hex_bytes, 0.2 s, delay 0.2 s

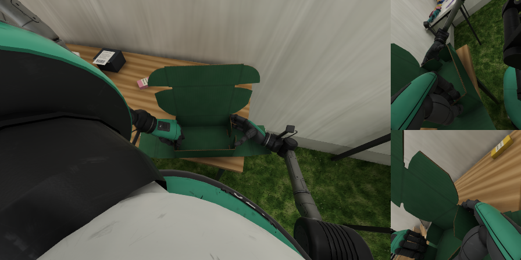R 124 526 291, -99 -1 -14, -14 12 98, 96, tips 23 -26 115, 21 119 116, 4 120 117, -13 121 113, -28 111 97. L -93 529 232, 5 100 0, -100 5 -5, 0, tips 15 -38 124, 21 -50 124, 2 -50 125, -13 -49 122, -27 -49 110. Base. Head 35 59. Camera 1368, -2 87 49, 100 3 0

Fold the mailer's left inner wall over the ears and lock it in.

80080080080080080000080080080080080080080080080080080E80180080080085F7EB7F88147FD7A7FFF800800800800800800800800800800800800800800800800800800800800
